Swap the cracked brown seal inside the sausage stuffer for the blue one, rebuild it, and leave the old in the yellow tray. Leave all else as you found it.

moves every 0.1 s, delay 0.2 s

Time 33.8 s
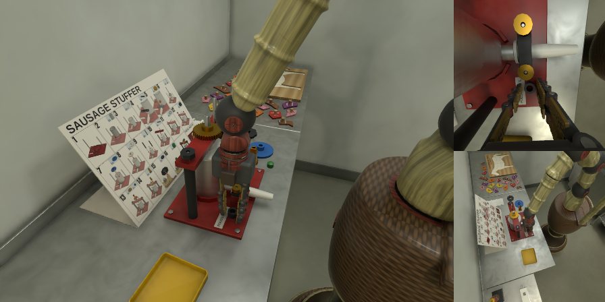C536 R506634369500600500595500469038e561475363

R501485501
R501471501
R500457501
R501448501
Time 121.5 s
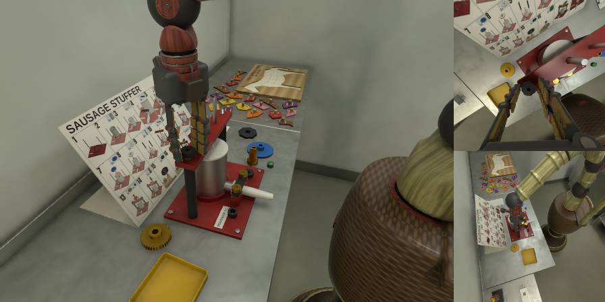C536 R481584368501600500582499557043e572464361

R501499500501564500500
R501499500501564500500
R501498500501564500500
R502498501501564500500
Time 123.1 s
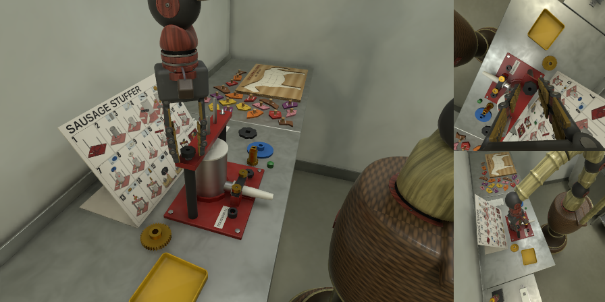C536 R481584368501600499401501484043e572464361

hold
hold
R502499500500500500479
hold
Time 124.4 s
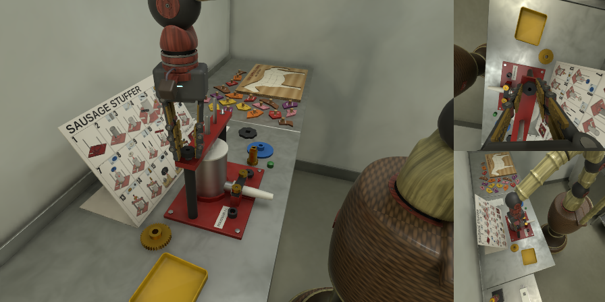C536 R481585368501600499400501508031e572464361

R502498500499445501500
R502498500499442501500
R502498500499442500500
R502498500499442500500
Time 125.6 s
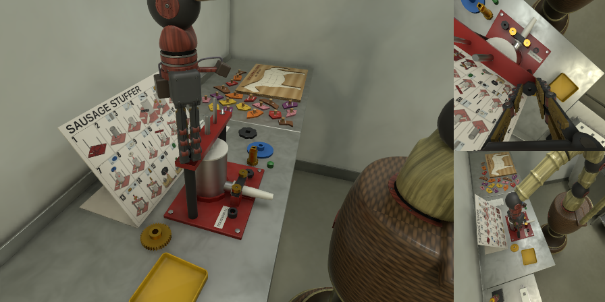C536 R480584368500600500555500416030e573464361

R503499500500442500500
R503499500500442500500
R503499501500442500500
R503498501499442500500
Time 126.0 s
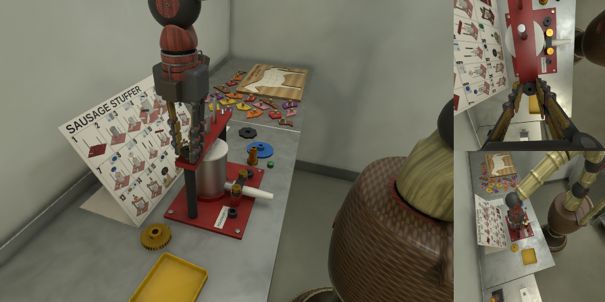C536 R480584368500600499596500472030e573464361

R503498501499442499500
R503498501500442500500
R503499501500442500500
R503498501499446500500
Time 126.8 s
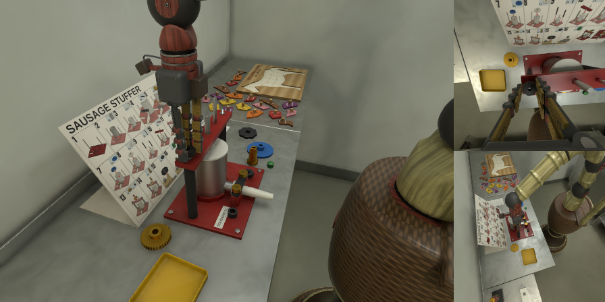C536 R481584368500600500531500595030e573464361

R502492501
hold
hold
hold
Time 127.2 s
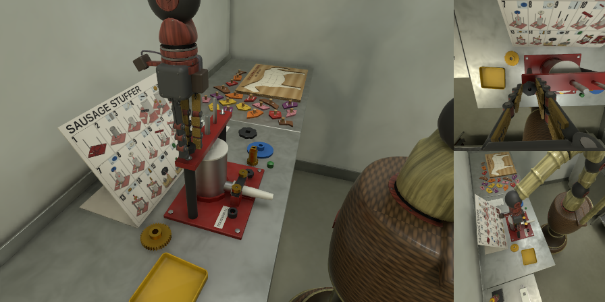C536 R481582368501600500530500595030e574463361

hold
hold
R503490498500504500500
R504483495500510500500
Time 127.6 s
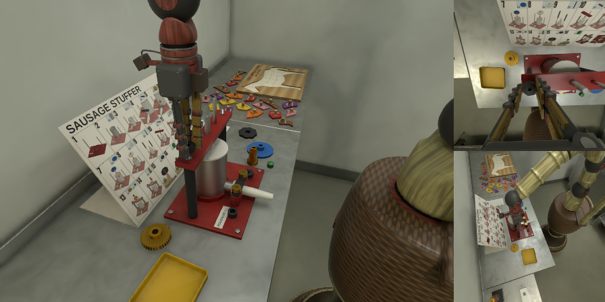C536 R481582368501600500530500595030e573464361

R508484484501519500500
R513494473501528500500
R516508465501537500500
R516520465500545501500
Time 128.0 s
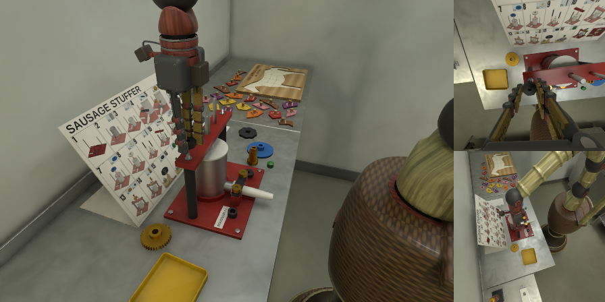C536 R482577365501600500543500590030e576462360

R514534472499550500500
R511542480499553500500
R508548487500553500500
R506551491501551501500
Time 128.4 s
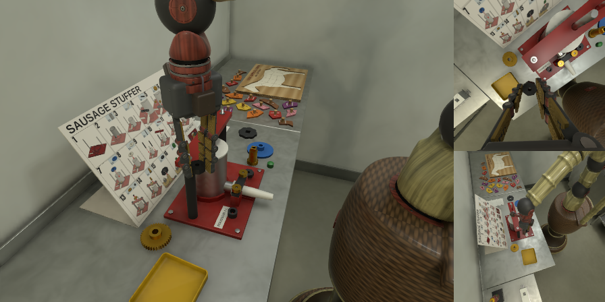C536 R488585352500600500586500551030e578462355

R505553493500542501500
R505553495500531501500
R504554497500517501500
R503553498
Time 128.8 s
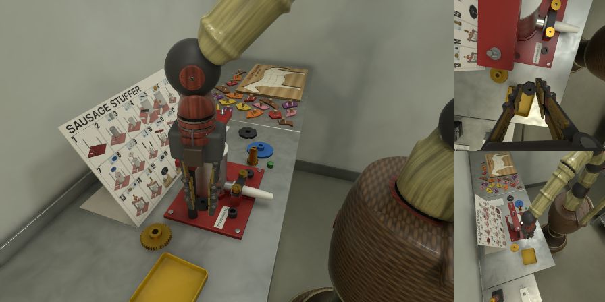C536 R490609347501600500598499479030e566471353

R502547499
R502539500
R502526501
R502516501
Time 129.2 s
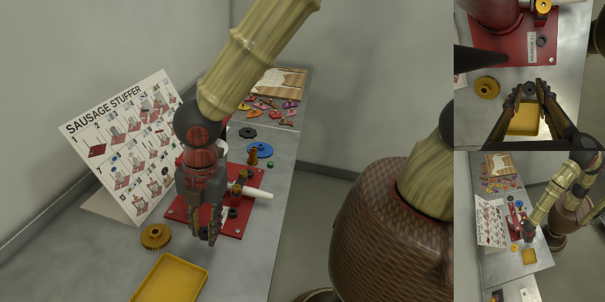C536 R490630346501600500595500469030e555480351

R501506501
R502501501500500500500
hold
hold
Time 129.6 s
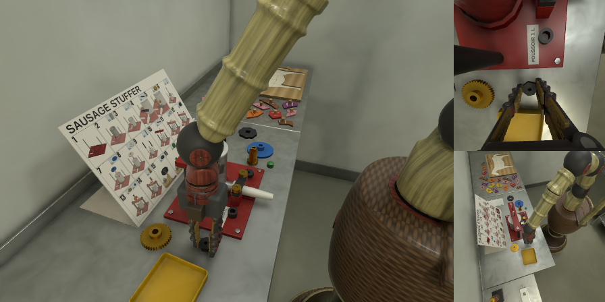C536 R490637346500600500595500470031e553483351

R501499500
R501499500500500500537
hold
hold
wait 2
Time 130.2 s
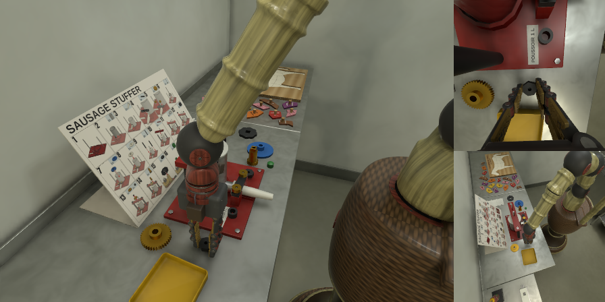C536 R490637346500600500595500470030e553483351

hold
hold
hold
hold
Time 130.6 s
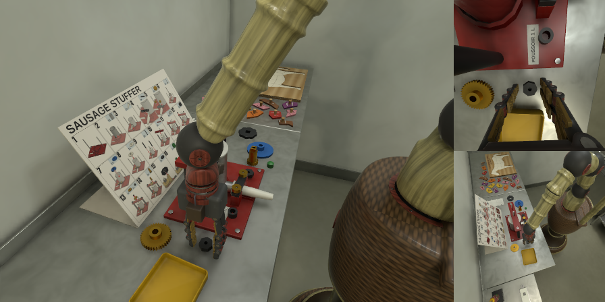C536 R490637346500600500595500470061e553483351

hold
R502492500
R501481500
R501466500
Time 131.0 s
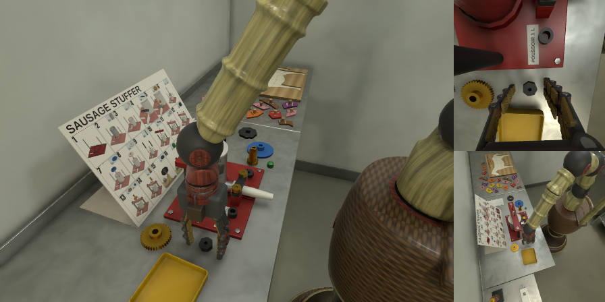C536 R490637346500600500595500470068e553483351

R501454501
R501445502
R501443503
R500442504
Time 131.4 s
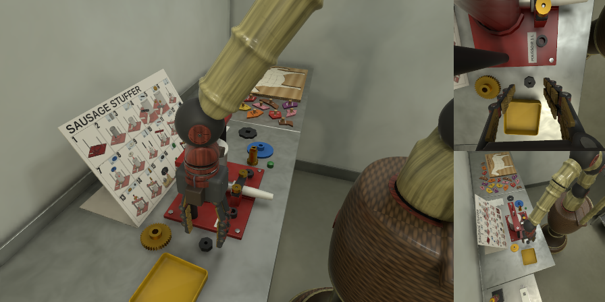C536 R490620346500600500595500470068e562474352

R500443505
R500443507
R500443510
R501449516
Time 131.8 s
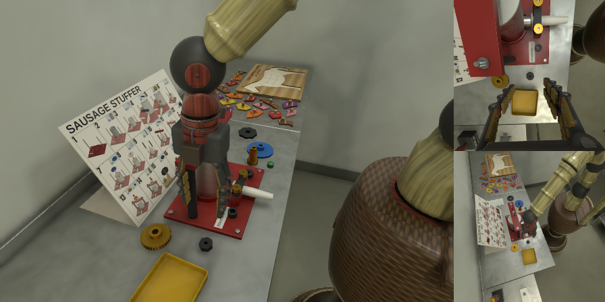C536 R490597348499600500595501470068e575465354

R501459523
R500472532
R499481541
R500488549
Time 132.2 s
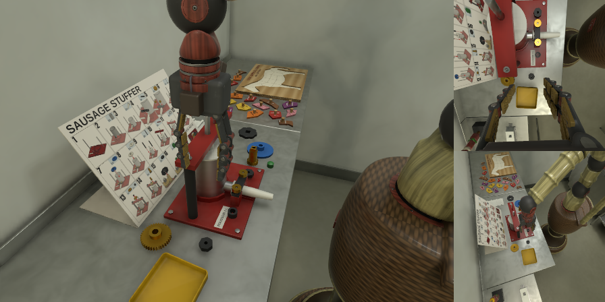C536 R490582355500600500595500470068e581461356

R501492554
R501495555
R501500556
R501509550
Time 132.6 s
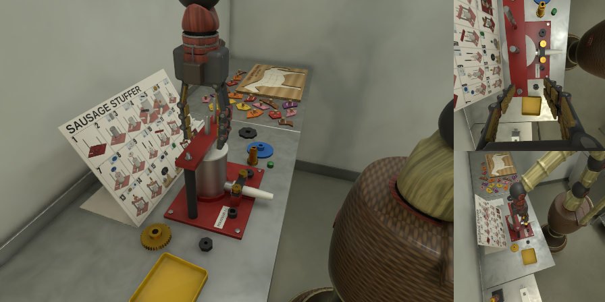C536 R490577378500600499595500470068e582460363

R501520539
R501526525
R502527511
R502520502
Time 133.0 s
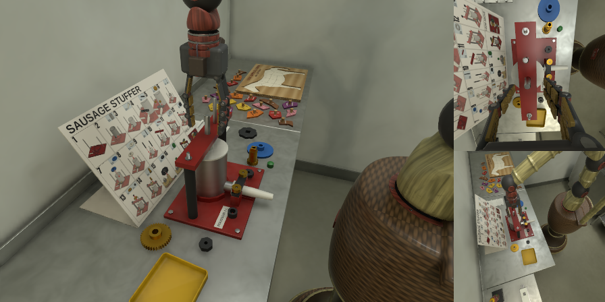C536 R489583394500600499595500470068e578462368

R502509499
hold
hold
hold
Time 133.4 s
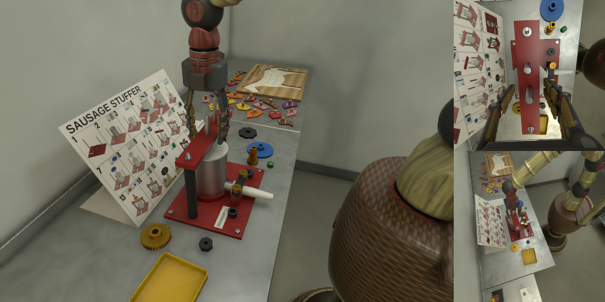C536 R489590395500600500595500470068e575464370

hold
R501499500500500500468
hold
R502498500
hold
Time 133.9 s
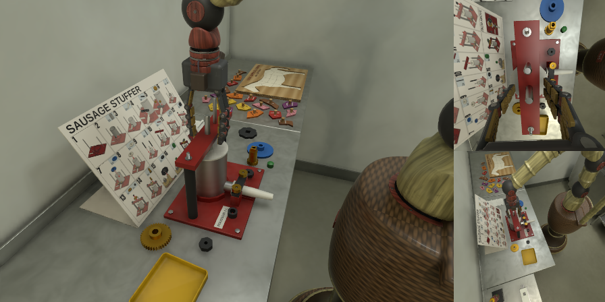C536 R489590395500600500595500470068e575465370

hold
hold
hold
hold
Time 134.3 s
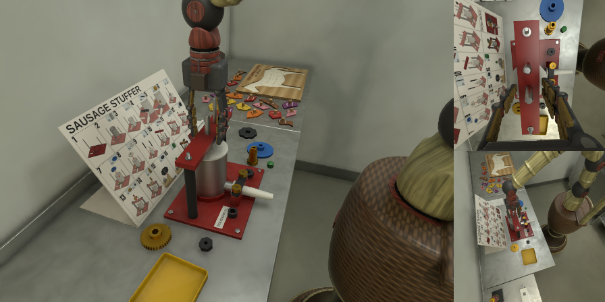C536 R489590395500600500595500470056e575464370

hold
hold
R502493500
R501483500
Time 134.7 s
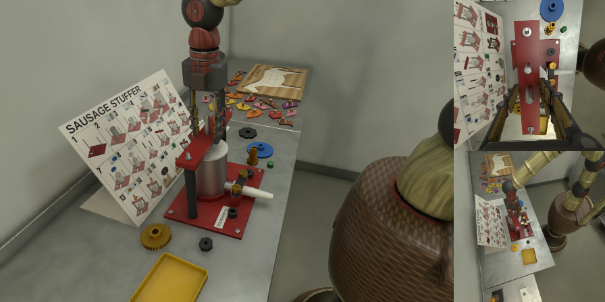C536 R489590395500600500595500470047e575464370

R501471501
R501464501
R501462501
R501463500
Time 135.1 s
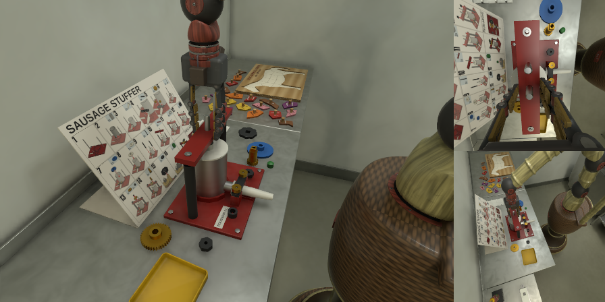C536 R489583395500600500595500470047e579462369

R503465496
R507469489
R512480480
R517496472
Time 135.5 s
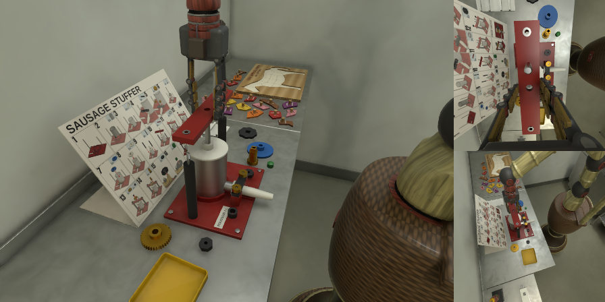C536 R490571395500600500595500470047e582460368

R520511469
R519518469499500500500
R518522471
R517523473
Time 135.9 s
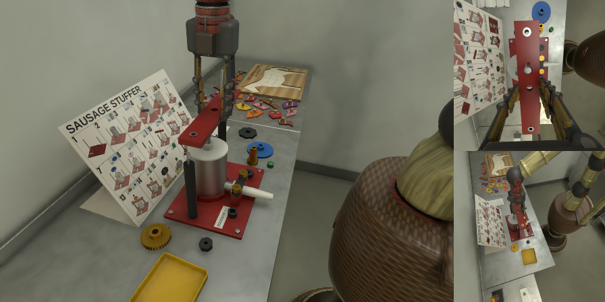C536 R496571383500600501595500469047e590457363

R518525473
R517524473
R518525473
R517526473
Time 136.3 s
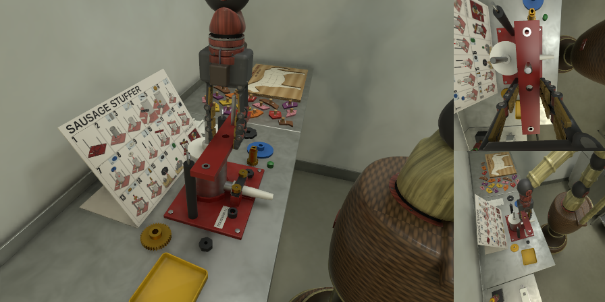C536 R502580373500600500595500469047e592457361

R516526474
R516527475
R516527475
R517527475
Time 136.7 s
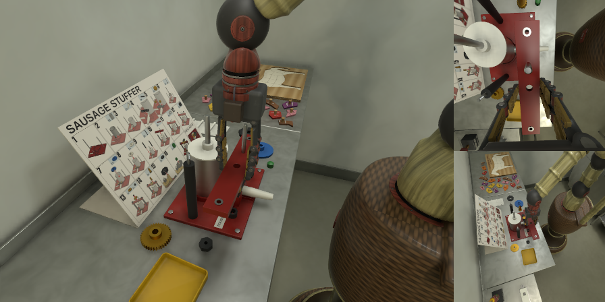C536 R508592362500600500595500469047e591459358

R516527476
R516528476
R515530477
R514531479
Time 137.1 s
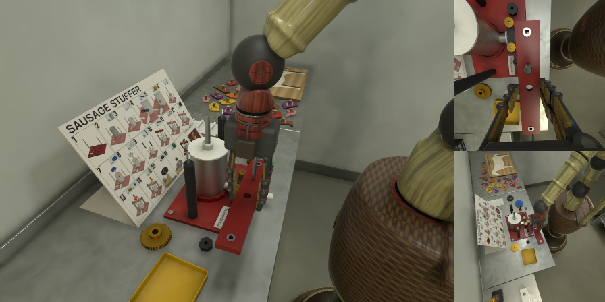C536 R514606350500600500595500469047e587462354

R512532482
R511534485499501500500
R508535489
R506536494
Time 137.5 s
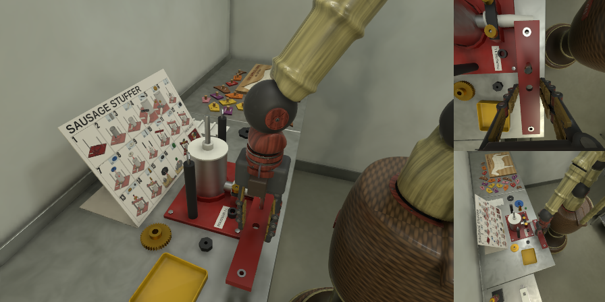C536 R518618342500600500595500469047e581466351

R503530497
R503521499
R502510500
hold
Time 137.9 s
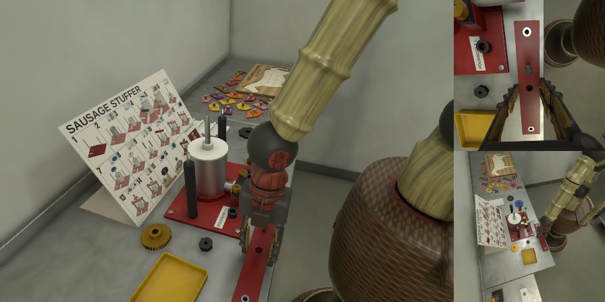C536 R520635339500600499595500469047e570474348

hold
hold
R501500501500500500511
hold
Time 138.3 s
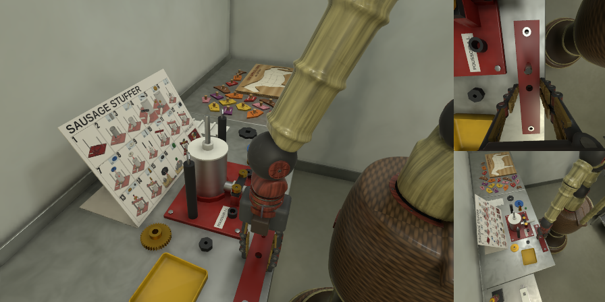C536 R521637339500600499595500469047e569475348

hold
hold
hold
hold
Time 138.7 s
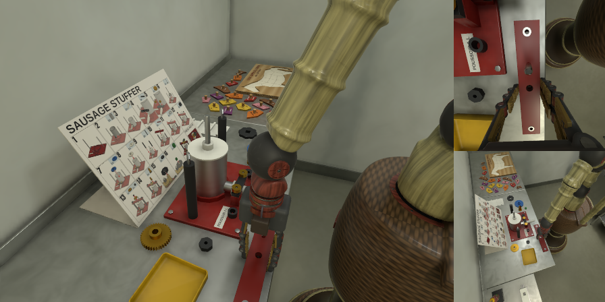C536 R521637339500600499595500469052e568475348

R502496500
R502487500
R501474501
R499460502
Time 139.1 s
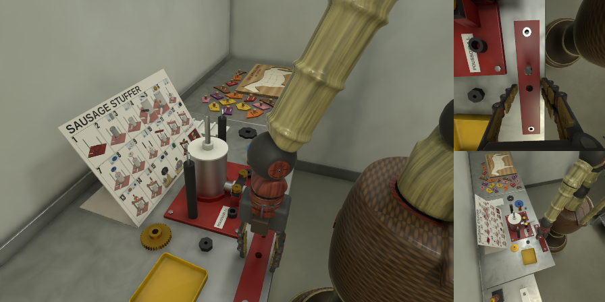C536 R521637339500600499595500469058e569475348

R499450505
R495446509
R493446515
R488450521
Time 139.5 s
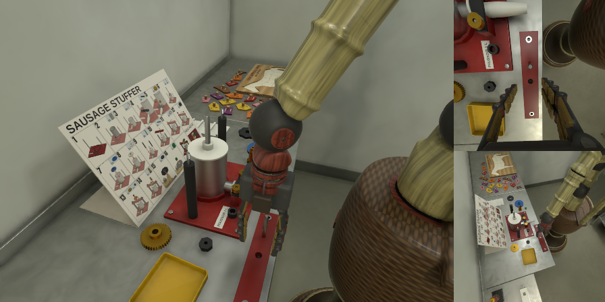C536 R520620340500600499595500469058e579467350

R485453527
R482459533
R480462537
R479463539
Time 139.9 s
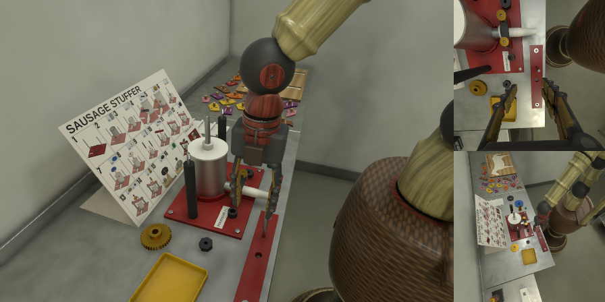C536 R514599351500600499595500469058e592459355

R480463539
R480463539
R480464539
R479464539
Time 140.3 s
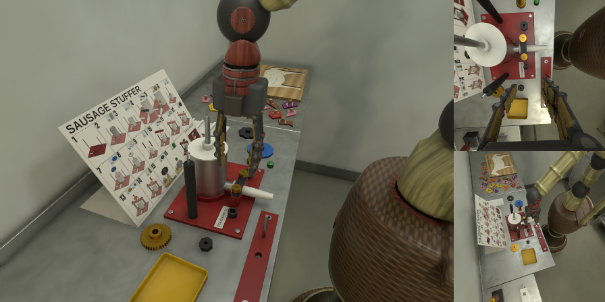C536 R506586365500600499595499469058e593458358

R479464538
R480466538
R482473536
R484490532
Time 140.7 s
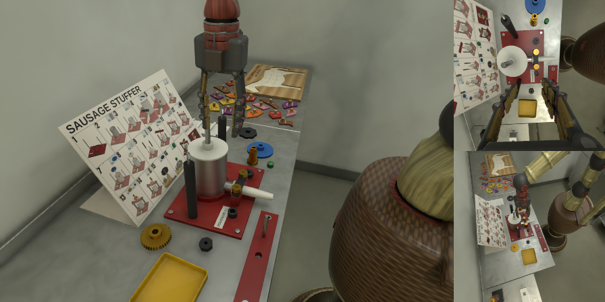C536 R498572380500600499595499469058e591457362

R487510527
R491531519
R495545513
R498552507
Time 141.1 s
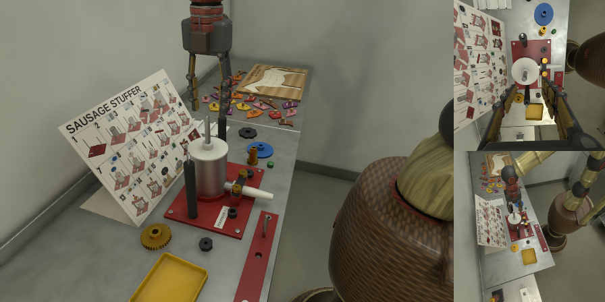C536 R490573393501600499595499469058e582460368

R501551503
R502540501
R503529500
R502514500
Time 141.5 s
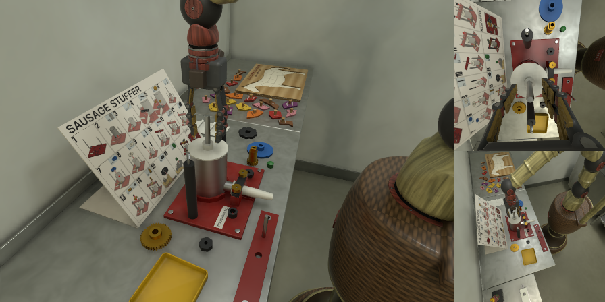C536 R489591395501600499595499469058e575464370

hold
hold
hold
R501499500
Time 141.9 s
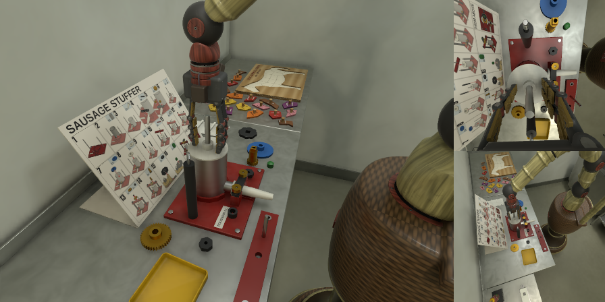C536 R489597395500600500595500469058e572467371

hold
hold
hold
R502498500500500500460
hold
